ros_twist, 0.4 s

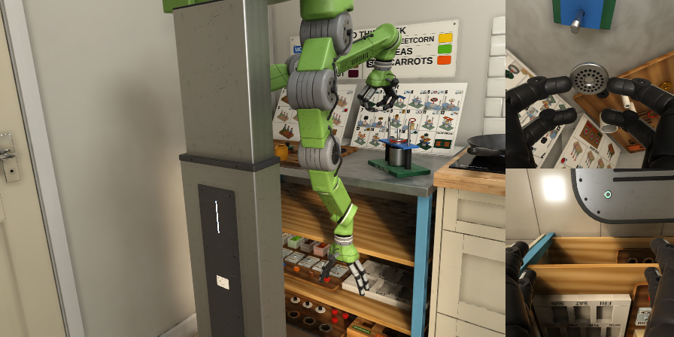R 211 -181 514, 0 0 -100, 0 100 0, 126, tips 18 -74 147, 18 74 147, -18 74 147, -18 -74 147. L 514 -155 1057, 14 20 -97, -83 56 -1, 32, tips 18 23 131, 18 -25 131, -18 -21 129, -18 20 129. Base. Camera -904 -747 1247, 74 62 -25, 63 -77 -6

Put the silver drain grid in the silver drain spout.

right_twist: {linear: {x: 0.000, y: -0.001, z: 0.000}, angular: {x: 0.00, y: 0.00, z: 0.00}}
right_gripper: {position: 0.126}
right_thumb: {thumb_x: 0.000, thumb_y: 0.000, thumb_z: 0.000}
right_index: {index_x: 0.000, index_y: 0.000, index_z: 0.000}
right_middle: {middle_x: 0.000, middle_y: 0.000, middle_z: 0.000}
right_ring: {ring_x: 0.000, ring_y: 0.000, ring_z: 0.000}
left_twist: {linear: {x: -0.104, y: -0.189, z: -0.041}, angular: {x: -0.01, y: 0.00, z: -0.06}}
left_gripper: {position: 0.018}
left_thumb: {thumb_x: 0.000, thumb_y: 0.000, thumb_z: 0.000}
left_index: {index_x: 0.000, index_y: 0.000, index_z: 0.000}
left_middle: {middle_x: 0.000, middle_y: 0.000, middle_z: 0.000}
left_ring: {ring_x: 0.000, ring_y: 0.000, ring_z: 0.000}
cmd_vel: {linear: {x: 0.000, y: 0.000}, angular: {z: 0.000}}
